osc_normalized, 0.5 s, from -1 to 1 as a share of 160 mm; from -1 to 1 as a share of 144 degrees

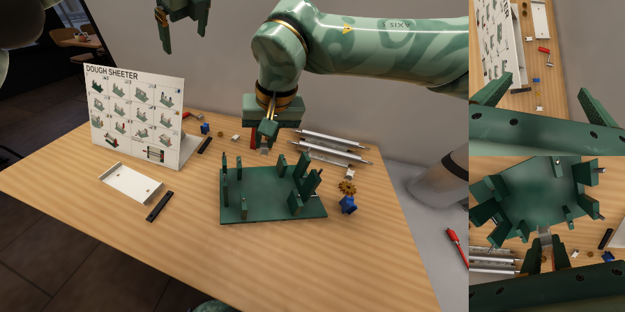R 485 -43 188, 16 -1 -99, -4 100 -1, 19. L 697 179 355, 42 32 -85, 80 -58 18, 110. Base. Head 5 47. Camera 194 6 444, 68 6 -73, 8 -100 0

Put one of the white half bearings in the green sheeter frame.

[-0.167, 0.550, -0.134, -0.001, -0.002, 0.037, 0.76, 0.000, 0.000, 0.000, 0.000, 0.000, 0.000, -1.00, 0.000, 0.000, 0.000, 0.000, 0.000]
